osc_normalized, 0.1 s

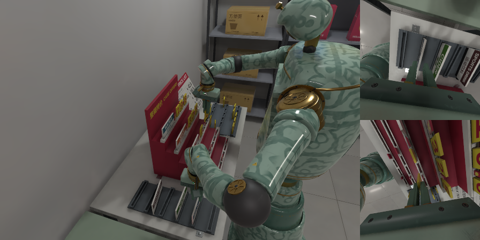R 409 -47 228, 0 -1 -100, 100 -7 0, 5. L 312 344 97, 0 0 -100, 100 8 0, 16. Base. Camera 138 834 824, 35 -74 -58, -91 -40 -3

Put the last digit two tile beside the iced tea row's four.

[0.007, 0.038, -0.003, 0.002, 0.010, 0.069, 1.00, 0.000, 0.000, 0.000, 0.000, 0.000, 0.000, 0.71, 0.000, 0.000, 0.000]
